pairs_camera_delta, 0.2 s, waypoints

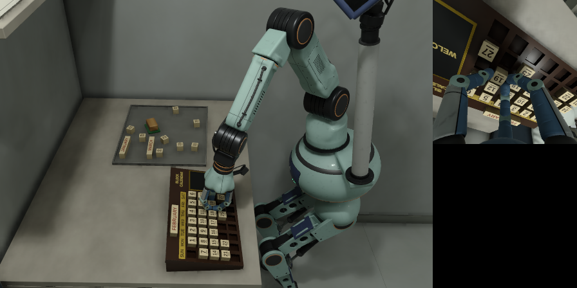R -12 188 1255, -20 79 58, 7 60 -80, 19, tips 0 -31 148, 8 6 146, -9 6 146. Base. Camera 960, 2 -80 -60

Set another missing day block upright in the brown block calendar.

position x=+0 y=+0 z=+0 grip=+3 thumb thumb_x=+0 thumb_y=-2 thumb_z=-1 index index_x=+2 index_y=+1 index_z=+0 middle middle_x=-2 middle_y=+1 middle_z=+0 | base forward=+0 left=+0 turn_left=+0.0
